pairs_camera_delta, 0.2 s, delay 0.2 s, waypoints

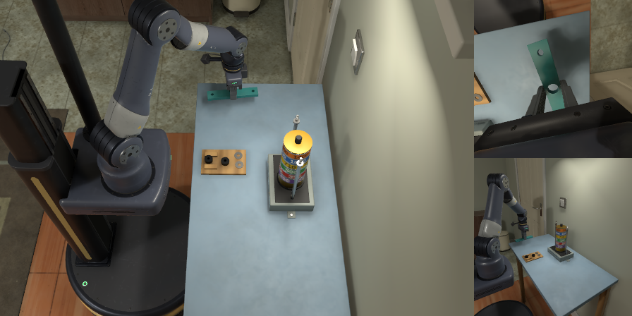R -14 -219 1587, -1 54 84, -12 -84 53, 31. Base. Camera 1284, 1 -54 -84

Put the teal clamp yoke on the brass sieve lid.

position x=+25 y=+32 z=-92 rotation rx=-0.2 ry=-9.3 rz=-14.3 grip=-10 | base forward=+0 left=+0 turn_left=+0.0
